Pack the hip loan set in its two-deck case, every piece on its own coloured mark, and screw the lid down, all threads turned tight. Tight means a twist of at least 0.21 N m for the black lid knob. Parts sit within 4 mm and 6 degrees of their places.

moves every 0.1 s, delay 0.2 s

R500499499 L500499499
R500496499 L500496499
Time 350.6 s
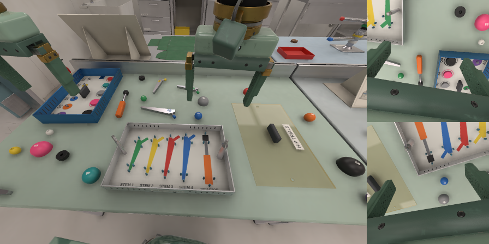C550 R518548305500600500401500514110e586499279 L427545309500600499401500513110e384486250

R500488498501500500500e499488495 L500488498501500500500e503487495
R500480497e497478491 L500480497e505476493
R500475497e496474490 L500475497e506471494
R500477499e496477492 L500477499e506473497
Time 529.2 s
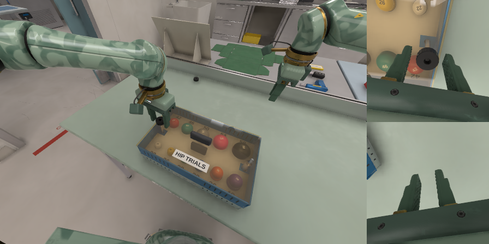C550 R578577344500600500546500589024e608522278 L479591325500600500403500524050e411518305

L500499499500447500500
L500499499500467500500
L500499500500489499500
hold
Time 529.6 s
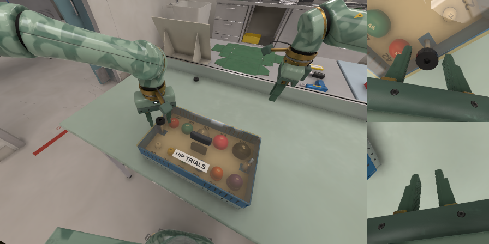C550 R578577344500600500546500589024e608522278 L479591325499600501410500456050e414512304

hold
L500500499500504500460
L500500499500523501460
L500500500500544501468
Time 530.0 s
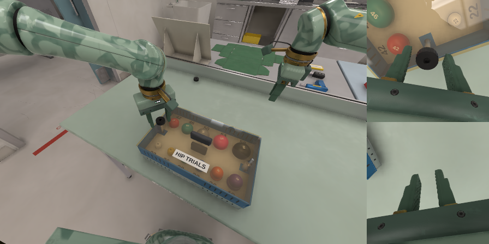C550 R578577344500600500546500589024e608522278 L479591325500600500410500457032e413512304

L499500500500554500500
L499500500500556500500
L500500500500557500500
L500500500500556500500
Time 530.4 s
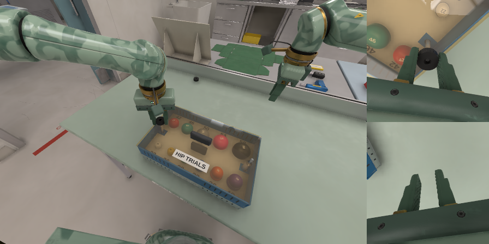C550 R578577344500600500546500589024e608522278 L479591325500600500404500528030e411519305

L500499499501556500500
L500499499501556500500
L500499499500556500500
L500499499500556500500
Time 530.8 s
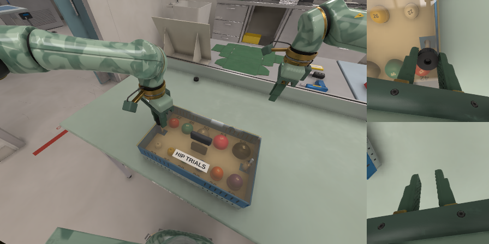C550 R578577344500600500546500589024e608522277 L479591325500600500447500585030e409526306

L500499499500556500500
L500499498500556500500
L500499498500556500500
L500499498500556500500
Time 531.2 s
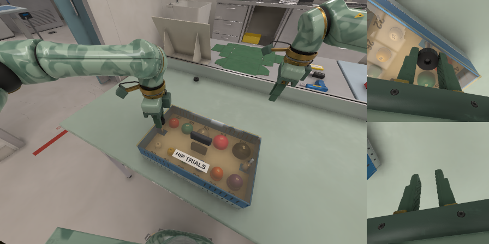C550 R578577344500600500546500589024e608522277 L479591325500600499538501593030e409533307

L500499498500556500500
L500499498500556500500
L500499498500556500500
L499499498500556500500
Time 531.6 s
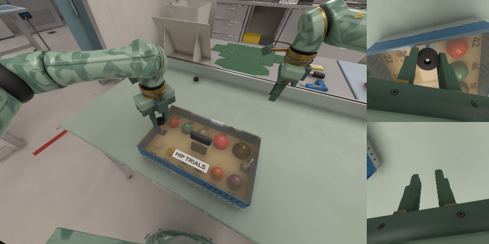C550 R578577344500600500546500589024e608522277 L479591325499600499590501543030e409540307

L499499498500556500500
L499499499500556500500
L499500500501556500500
L499500500501556500500
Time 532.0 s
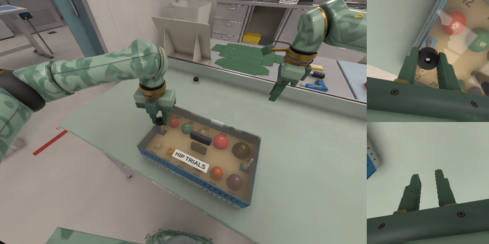C550 R578577344500600500546500589024e608522278 L479591325499600499592500462029e410547307

L499500500500556500500
L499499500500555500500
L499499500501553500500
L499499500501547500500
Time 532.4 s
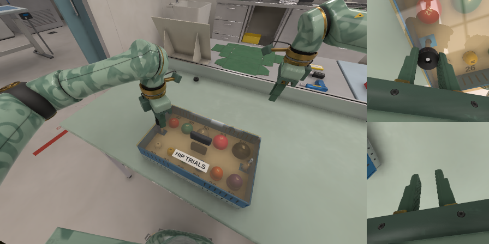C550 R578577344500600500546500589024e608522278 L479591325499600500533500406028e412554307

L499499500500529500500
hold
hold
hold
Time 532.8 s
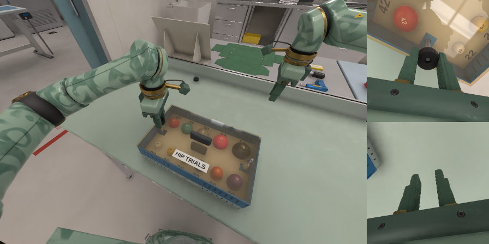C550 R578577344500600500546500589024e608522278 L479591325499600500479500402028e413558306

L500500500500500500500
hold
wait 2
L499499500501476500521
L499499500501452500500
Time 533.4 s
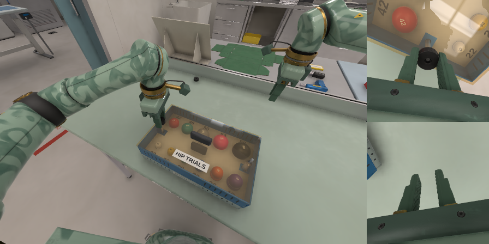C550 R578577344500600500546500589024e608522278 L479591325499600500478499402028e413558306

L500499500501444500500
L500499500500444500500
L500499499500444499500e496485501
L500499499500443499500
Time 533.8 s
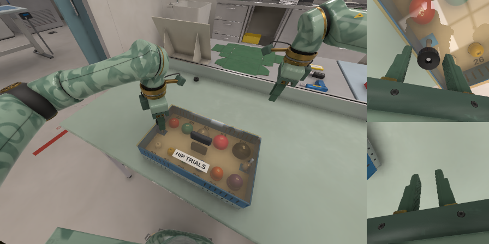C550 R578577344500600500546500589024e608522278 L479591325499600500561501420049e411550307

L499500499500443500500
L499499500500444500500
L500499500500444500500
L500499499500444500500
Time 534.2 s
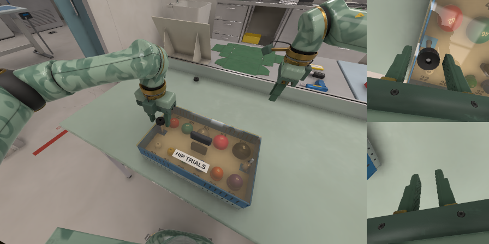C550 R578577344500600500546500589024e608522278 L479591325499600500600501493049e409542307

L500499499500444500500
L500499499500444500500
L500499500500444500500
L500499500500444500500
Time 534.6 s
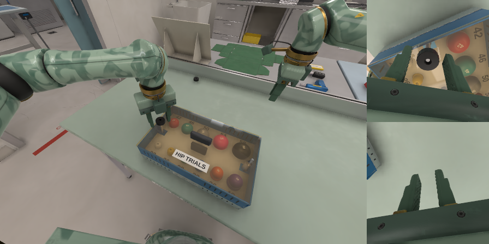C550 R578577344500600500546500589024e608522278 L479591325499600499571501570049e409535307

L500499499500444500500
L500499499500444500500
L500499499500444500500
L500500500500443500500
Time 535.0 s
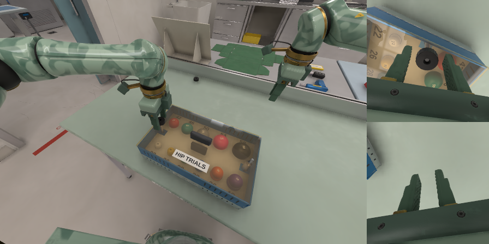C550 R578577344500600500546500589024e608522278 L479591325499600499495501600049e410527307

L500500500500444499500
L500499499500444499500
L500499499500444500500
L500499499500444500500
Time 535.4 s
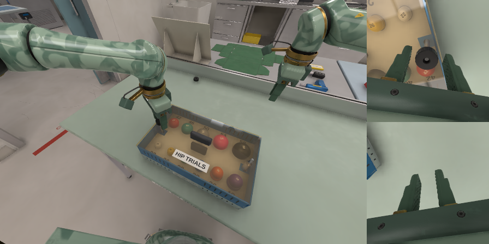C550 R578577344500600500546500589024e608522278 L479591325500600500429500570049e411520306

L500499500500443500500
L500499500500444499500
L500499499500444499500
L499499499499448500500
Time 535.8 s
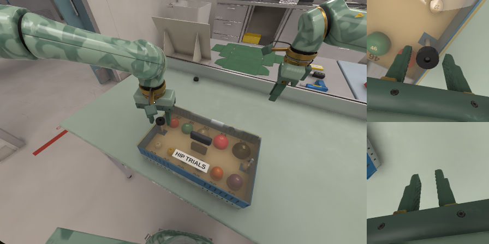C550 R578577344500600500546500589024e608522278 L479591325500600500401501483049e413513304

L499499500500467500500
hold
L500500499500499500500
hold
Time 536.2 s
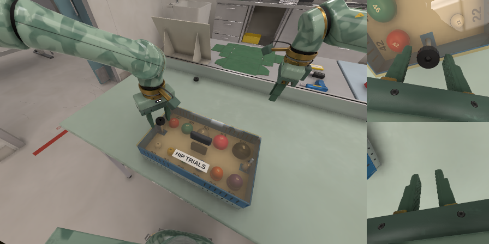C550 R578577344500600500546500589024e608522278 L479591325500600501416500446049e415508303

L500499499500504500460
L500499499500523500460
L500500499500544500460
L500500500500554500500
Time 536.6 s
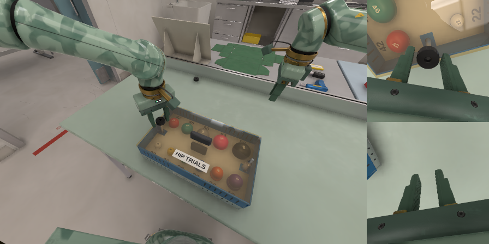C550 R578577344500600500546500589024e608522278 L479591325500600500406500467029e415510303

L499500500500557500500
L499500500500557500500
L499500500500556500500
L499500500501556500500
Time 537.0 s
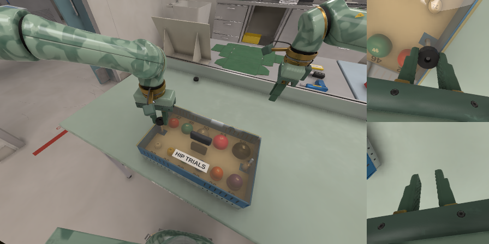C550 R578577344500600500546500589024e608522278 L479591325500600499412500548028e411518305

L499500500501556500500
L498499500501556500500
L498499500501556500500
R499499499 L499499500501556500500
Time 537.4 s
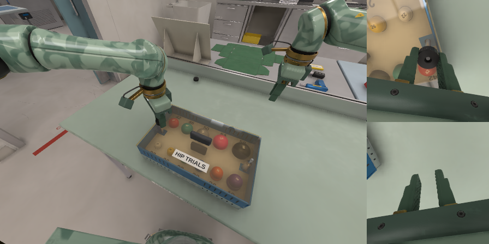C550 R578577344500600500546500589024e608522278 L479591325500600499467501594028e410525306

L499499500501556500500
L499499501501556500500
L499499501501556500500
L499499501501556500500
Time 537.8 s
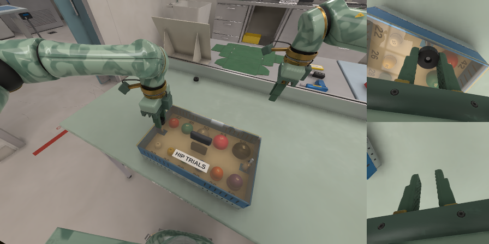C550 R578577344500600500546500589024e608522278 L479591325499600499548501588028e409532307

L499499501501556500500
L499499500501556500500
L500499500501556500500
L500499501500556500500
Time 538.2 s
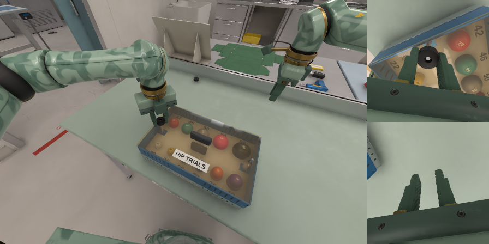C550 R578577344500600500546500589024e608522278 L479591325499600499597501523028e409539307

L500499500500556500500
L500499500501556500500
L500499500501556500500
L501499500500555500500
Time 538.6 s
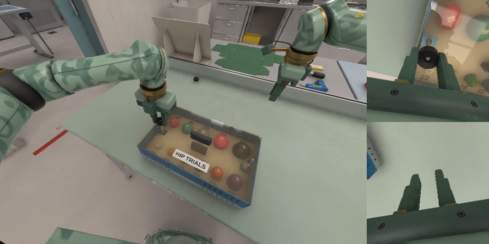C550 R578577344500600500546500589024e608522278 L479591325499600500582501443028e410546307

L501499499500555500500
L501499499500556500500
L501499498500552499500
L501499498500533499500
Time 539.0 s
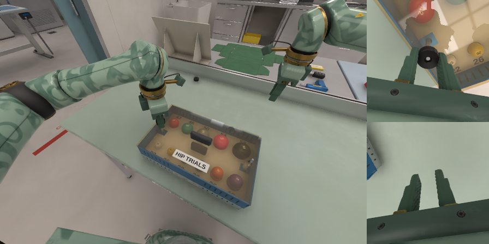C550 R578577344500600500546500589024e608522277 L479591325499600501504501400028e411553306

hold
L501499498500502499500
hold
hold
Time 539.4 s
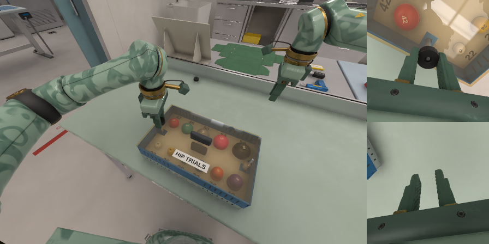C550 R578577344500600500546500589024e608522277 L479591325499600501484500401028e412555306

L501499498500476499521
L501499498500453499500
L500499498501444499500e495484501
L500499499501443499500
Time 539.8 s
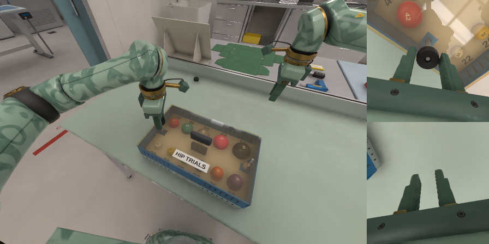C550 R578577344500600500546500589024e608522278 L479591325499600501517501401049e411552307

L500499500500443499500
L500499500500444499500
L500499499500444499500
L500499499500444499500
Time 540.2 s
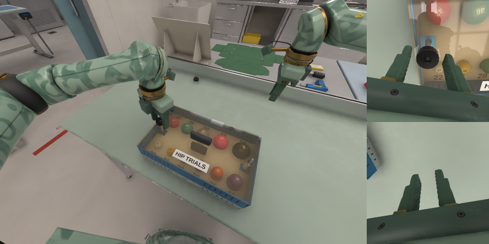C550 R578577344500600500546500589024e608522278 L479591325499600501585501448049e409545307

L500499500500443500500
L500499500499443500500
L500499499500444499500
L500499499500444499500
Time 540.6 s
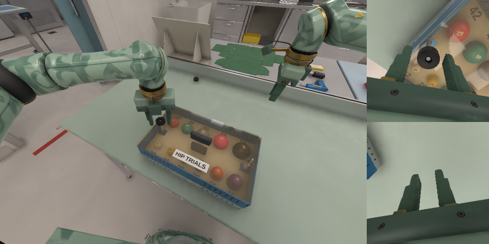C550 R578577344500600500546500589024e608522278 L479591325499600500595501530049e409537307

L500499499500444500500e500487499
L500499499500444500500
L500500499500444500500
L500500500500444499500
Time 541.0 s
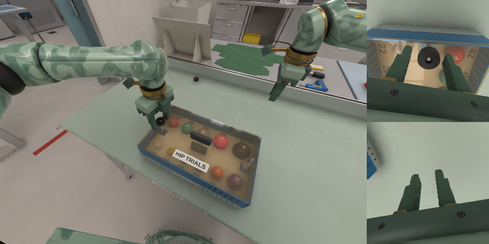C550 R578577344500600500546500589024e608522278 L479592325499600500531500595049e409531307

L500499500500444499500
L500499499499444500500
L500499499499443500500
L500499499500444499500
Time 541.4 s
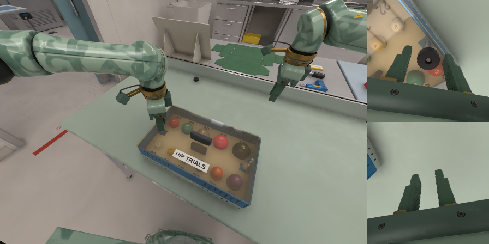C550 R578577344500600500546500589024e608522278 L479592325499600500459500591049e411524306

L500499499500444499500
L500499499500444500500
L500499500500444500500
L500500500500444500500
